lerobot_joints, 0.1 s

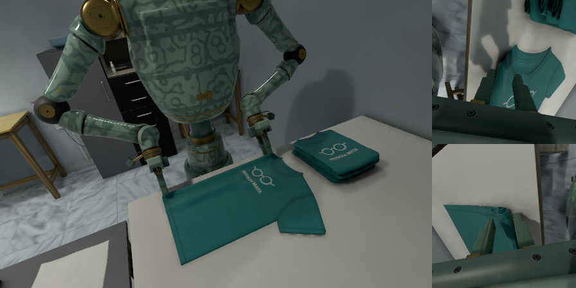R joints 14 52 -89 114 -6 -75 33, 236 -234 781, 58 0 -82, -82 0 -58, 30. L joints 8 46 -82 113 -3 -80 27, 234 194 782, 57 1 -82, 82 0 57, 30. Torso joints 440. Base. Camera 878 -210 1311, -81 25 -53, 37 92 -14
{"right_j1.pos": 13.6, "right_j2.pos": 52.5, "right_j3.pos": -88.6, "right_j4.pos": 113.7, "right_j5.pos": -5.6, "right_j6.pos": -75.2, "right_j7.pos": 32.6, "right_grip.pos": 28, "left_j1.pos": 8.3, "left_j2.pos": 45.8, "left_j3.pos": -82.0, "left_j4.pos": 113.5, "left_j5.pos": -3.2, "left_j6.pos": -80.0, "left_j7.pos": 27.2, "left_grip.pos": 27, "t1.pos": 440.1, "forward.pos": 0.0, "left.pos": 0.0, "turn_left.pos": 0.0}

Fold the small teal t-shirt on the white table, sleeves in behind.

{"right_j1.pos": 12.7, "right_j2.pos": 53.5, "right_j3.pos": -88.4, "right_j4.pos": 116.3, "right_j5.pos": -5.0, "right_j6.pos": -77.1, "right_j7.pos": 32.5, "right_grip.pos": 31, "left_j1.pos": 7.1, "left_j2.pos": 46.6, "left_j3.pos": -81.6, "left_j4.pos": 116.2, "left_j5.pos": -2.1, "left_j6.pos": -82.4, "left_j7.pos": 26.9, "left_grip.pos": 31, "t1.pos": 440.1, "forward.pos": 0.0, "left.pos": 0.2, "turn_left.pos": 0.0}
